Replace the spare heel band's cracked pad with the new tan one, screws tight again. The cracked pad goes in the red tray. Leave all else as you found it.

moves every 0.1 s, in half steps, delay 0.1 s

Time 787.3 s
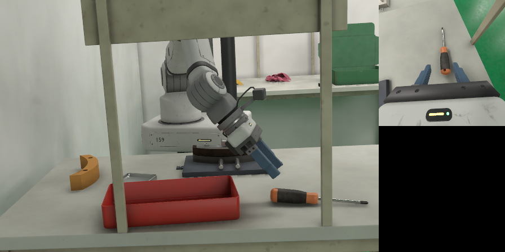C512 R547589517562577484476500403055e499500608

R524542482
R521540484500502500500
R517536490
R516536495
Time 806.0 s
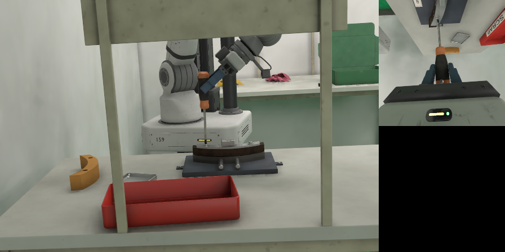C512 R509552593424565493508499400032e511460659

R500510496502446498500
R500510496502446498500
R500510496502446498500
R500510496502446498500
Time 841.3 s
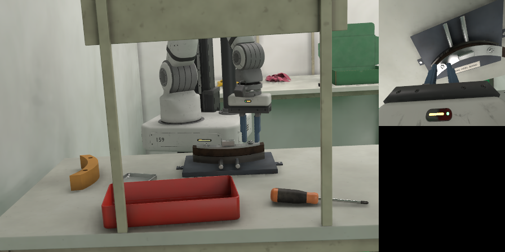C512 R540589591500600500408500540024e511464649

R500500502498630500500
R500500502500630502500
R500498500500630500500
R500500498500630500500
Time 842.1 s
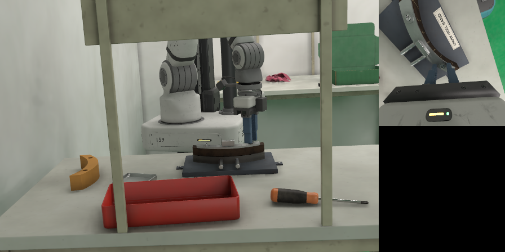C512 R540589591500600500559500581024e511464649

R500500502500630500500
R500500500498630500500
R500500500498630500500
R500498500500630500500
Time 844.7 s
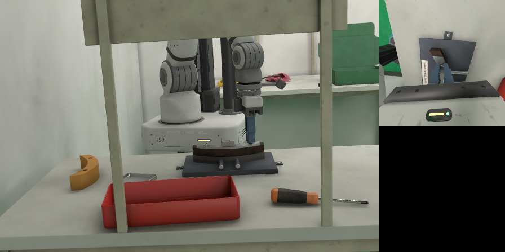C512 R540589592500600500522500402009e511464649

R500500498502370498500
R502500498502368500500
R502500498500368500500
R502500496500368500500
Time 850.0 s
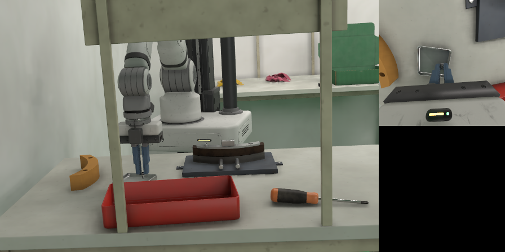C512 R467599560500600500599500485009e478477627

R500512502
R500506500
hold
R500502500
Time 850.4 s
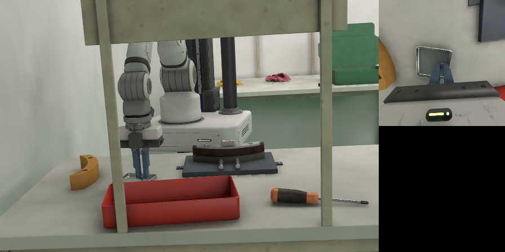C512 R467601560500600500599500485009e477478626

hold
hold
R500502500500500500510
R500502500500500500507
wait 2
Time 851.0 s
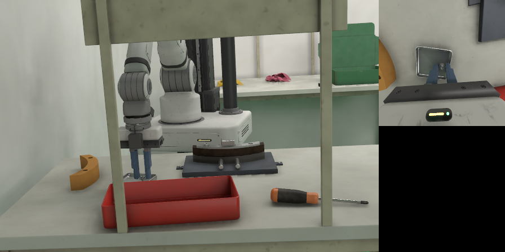C512 R467602560500600500599500485019e477478626

R502490502
R502472502500502500500
R513460509500520500500
R530462523502548502500
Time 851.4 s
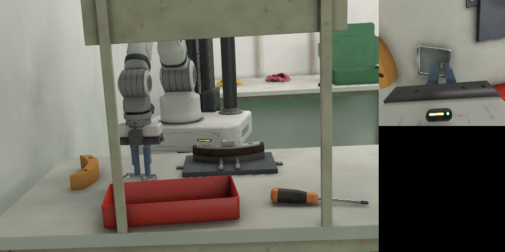C512 R467598560500600500599500484016e478477627

R547470536502576502500
R556476543502590502500
R558478547502596502500
R560480547502598502500
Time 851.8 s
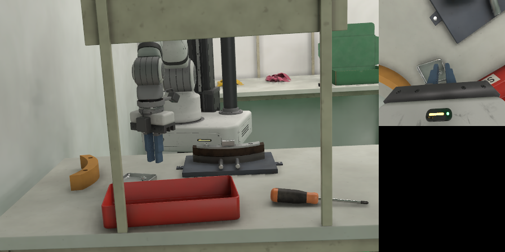C512 R477593567500600501577501437016e482471634

R560480547502598502500
R560482547500598502500
R560482547500598502500
R560482547500598502500
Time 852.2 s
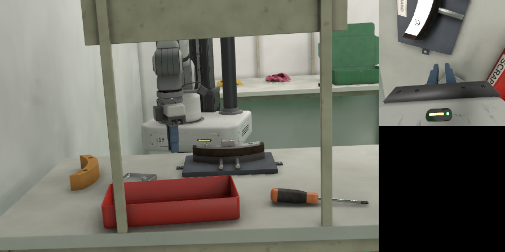C512 R489589577500600502520502402016e488465642

R560480547500596502500
R560480547498594502500
R560480545498592502500
R556482541498588500500
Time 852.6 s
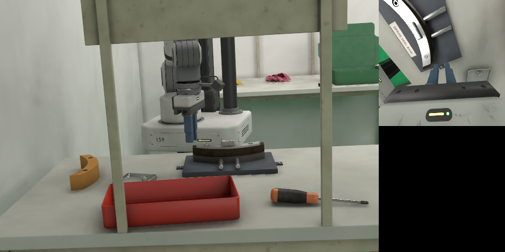C512 R501585586499600501456501410016e493461650

R545492534498572500500
R530508523498548500500
R517516513500526500500
hold
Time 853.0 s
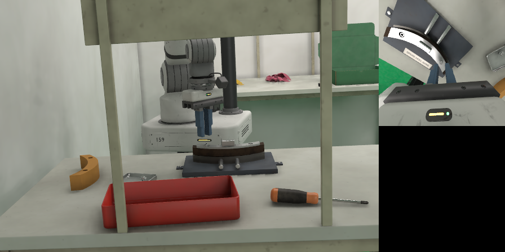C512 R509584593500600500422500437016e496458656

hold
hold
hold
hold
R498514500
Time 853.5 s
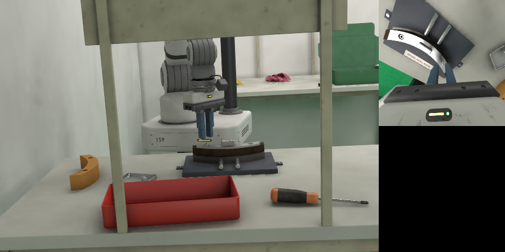C512 R509585593500600500421500439016e497459656

R498528500
R498532500
R498524498
hold
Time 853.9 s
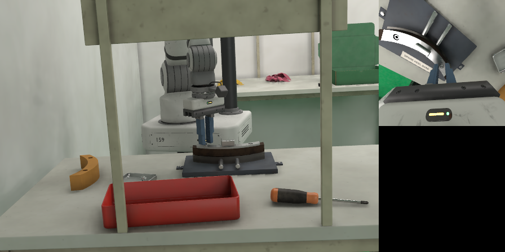C512 R509590593500600500421500439016e497460652

R500504500
hold
hold
R500502500500500500484
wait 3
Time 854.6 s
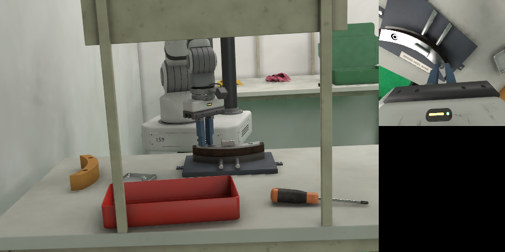C512 R509591593500600500421500439015e497461651

hold
hold
R500502500500474500500
R500500500500426500500
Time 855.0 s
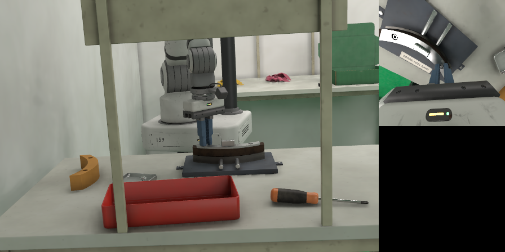C512 R509591593500600500421500439009e497461651

R500498500500388498500
R500498500500372498500
R500498500500370498500
R500498500500370500500
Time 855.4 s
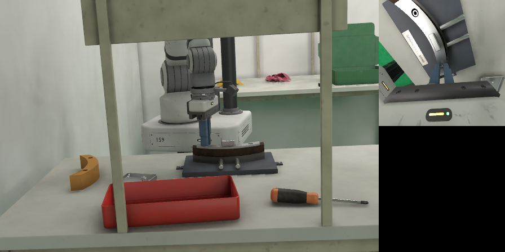C512 R509591593500600500474500404009e497460652

R500498498500370500500
R500498498500370498500
R500498498502370498500
R500498498500372500500
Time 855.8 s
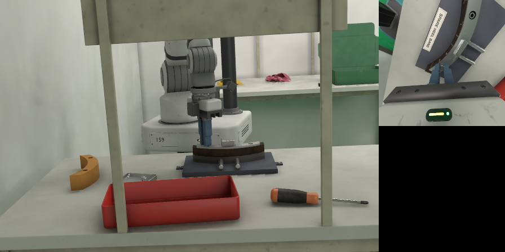C512 R509590593500600500559500419009e497460652

R500498498500372500500
R500498498500370498500
R500498498500370498500
R500498498500370498500
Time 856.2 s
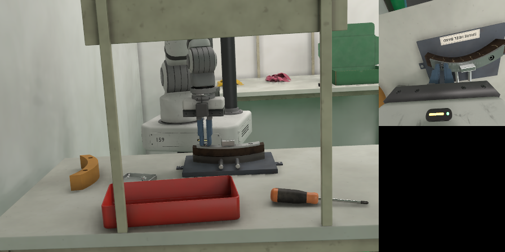C512 R509590593500600501600500495009e497460652

R500498498500370498500
R500498498500370498500
R500498498498370498500
R500498498498370498500
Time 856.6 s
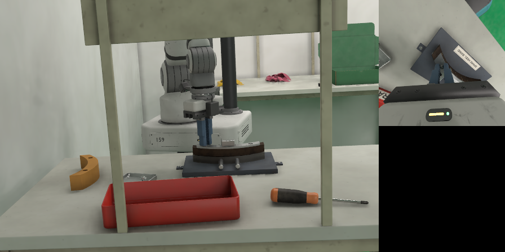C512 R509590593500600501566499575009e497460652

R500498498500372500500
R502498498500372500500
R502498500500370498500
R502498500500370498500
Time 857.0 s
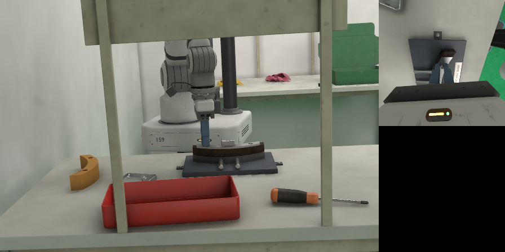C512 R509590593500600500483500599009e497460652

R502498500500370498500
R500498500500370498500
R500498500500396498500
R500498500500444498500
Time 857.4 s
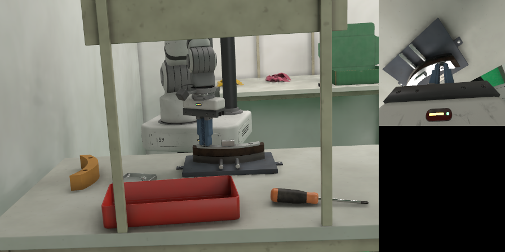C512 R509590593500600500412500548009e497460652

hold
hold
hold
R500498500500500500515
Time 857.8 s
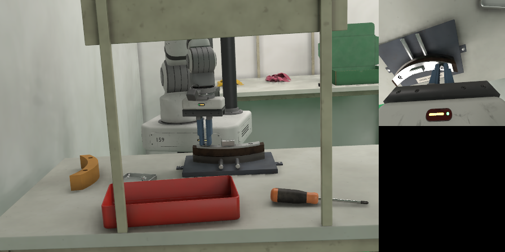C512 R509590593500600500403500525009e497460652

hold
hold
hold
R500500500500528500500
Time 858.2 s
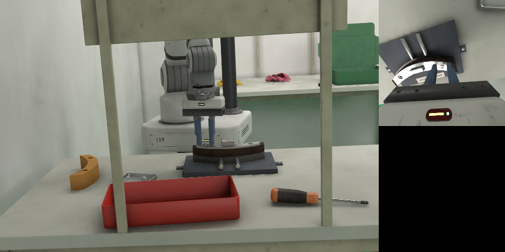C512 R509590593500600500403500525024e497460652

R500500500500576500500
R500500500500614502500
R500500500500626502500
R500500500500628502500
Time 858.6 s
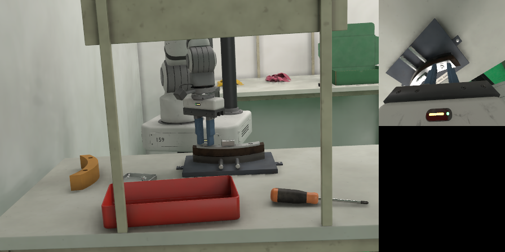C512 R509590593500600500430500572024e497460652

R500500500498630502500
R500500500498630502500
R500500502500630500500
R500500502500630500500
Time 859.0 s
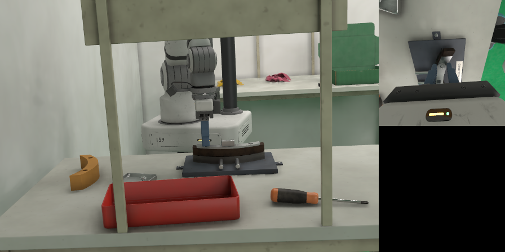C512 R509590593500600500512500599024e497460652

R500500500500630500500
R500498500500628502500
R500498500500628502500
R500500500500630500500
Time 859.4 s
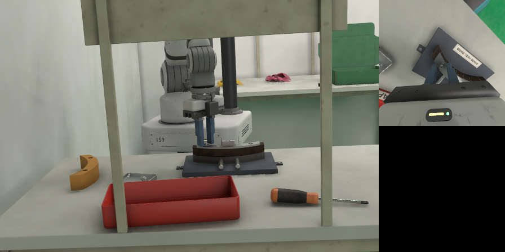C512 R509590593500600500585500553024e497460652

R500500500500630500500
R500500500500630500500
R500500500500630502500
R500500500500630502500
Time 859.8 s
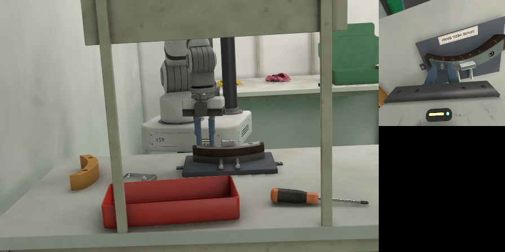C512 R509590593500600500594500466024e497460652

R500500500500628502500
R500500500498628500500
R500500500498630500500
R500498500500630500500
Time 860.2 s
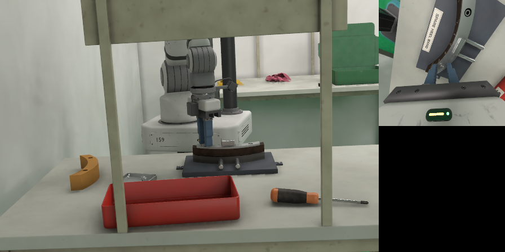C512 R509590593500600500533500406024e497460652

R500498500500630502500
R500500500500630502500
R500500502500630502500
R500500500500602500500
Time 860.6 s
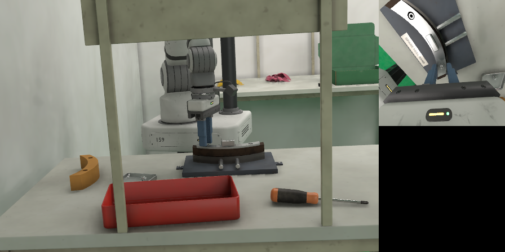C512 R509590593500600500446500416024e497460652

R500500500500554500500
hold
hold
hold
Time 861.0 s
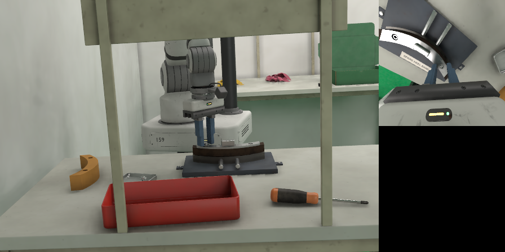C512 R509590593500600500421500439024e497460652

R500498500500500500476
hold
hold
R500500500
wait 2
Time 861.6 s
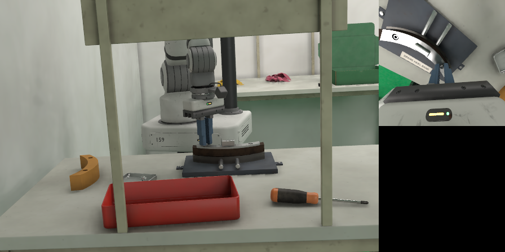C512 R509590593500600500421500439010e497460652

R500500500498474500500
R500500500500426500500
R500500500500388500500
R500500500500372500500
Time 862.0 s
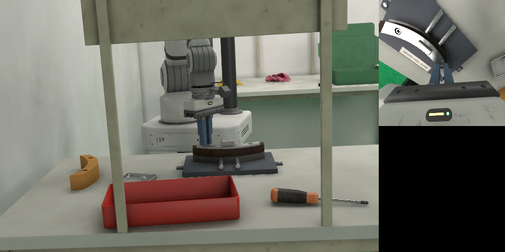C512 R509590593500600500435500424009e497460652

R500500500500370498500
R500500500502370498500
R500500500502370498500
R500500498500370500500
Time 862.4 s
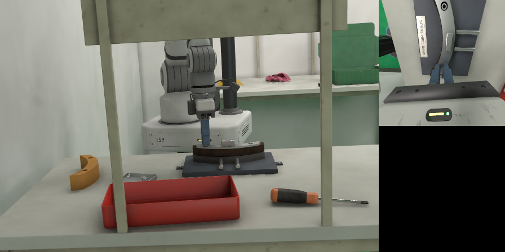C512 R509590593500600500518500402009e497460652

R500500498500372500500
R500500498500372498500
R500500498500370498500
R500500498500370498500
